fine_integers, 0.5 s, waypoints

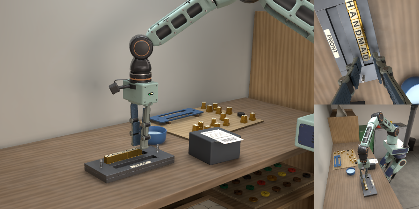R 468 401 866, 0 0 -100, 100 1 0, 28. Base. Camera -521 1166 1298, 74 -62 -25, -64 -77 2
46816,40146,86586,22066,22342,-18,2805,0,0,0

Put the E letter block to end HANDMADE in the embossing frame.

54217,23326,89796,27313,15532,-41,2808,-15,12,0
